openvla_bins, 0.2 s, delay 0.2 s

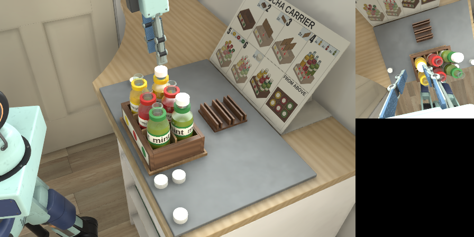R -55 -174 931, 8 70 71, 43 62 -66, 52. Base. Camera 738, 0 -73 -68

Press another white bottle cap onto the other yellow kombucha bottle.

109 117 166 126 125 131 97 128 128 128
